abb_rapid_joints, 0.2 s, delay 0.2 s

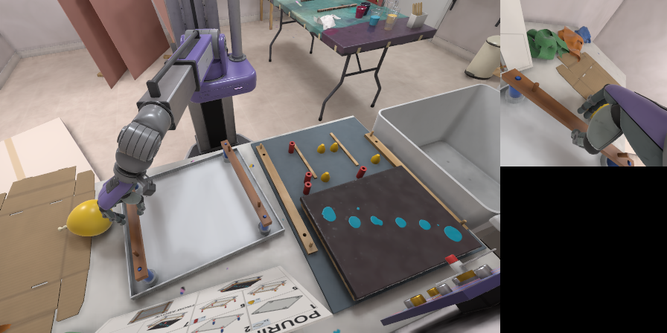R joints 21 98 221 -31 -81 63, 723 -356 103, -1 3 -100, 10 -99 -3, 30, tips 15 25 122, 24 70 123, 6 70 123, -9 31 79, -18 32 70. Torso joints 513. Base. Camera 1109 -143 639, -62 19 -76, 33 94 -3
MoveAbsJ [21.4,97.7,221.5,-31.3,-81.5,63.2], vmax, fine, tool0;
g_MoveTo 30.0;
Set_thumb [15.2,24.8,121.7];
Set_index [23.8,69.7,123.1];
Set_middle [6.1,69.9,123.4];
Set_ring [-8.7,30.9,78.6];
Set_little [-17.8,31.9,70.0];
Set_torso [512.8];
Set_base [0.0,0.0,0.0];

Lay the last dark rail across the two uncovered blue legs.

MoveAbsJ [17.7,97.4,269.0,-33.9,-82.5,67.5], vmax, fine, tool0;
g_MoveTo 29.8;
Set_thumb [15.4,24.9,121.7];
Set_index [23.8,69.8,123.1];
Set_middle [6.1,70.0,123.4];
Set_ring [-8.7,30.7,78.1];
Set_little [-17.4,32.0,70.6];
Set_base [-0.1,0.0,0.0];
